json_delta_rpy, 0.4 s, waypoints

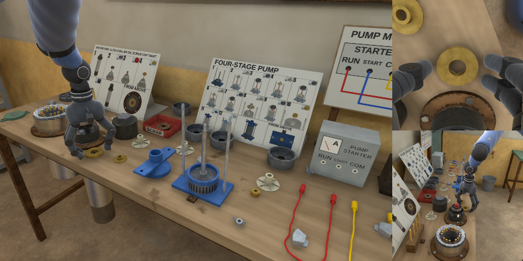R 653 63 29, 0 -1 -100, -96 27 0, 66, tips 0 -45 177, 15 43 178, -15 44 178. Camera 407 -684 486, 62 63 -48, 72 -69 2

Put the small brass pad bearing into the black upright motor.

{"arm": {"position": {"x": 0.2, "y": -0.5, "z": -8.3}, "grip": 0.44, "thumb": {"thumb_x": 0.0, "thumb_y": -0.3, "thumb_z": 0.0}, "index": {"index_x": 0.0, "index_y": 0.3, "index_z": -0.2}, "middle": {"middle_x": 0.0, "middle_y": 0.4, "middle_z": 0.0}}}
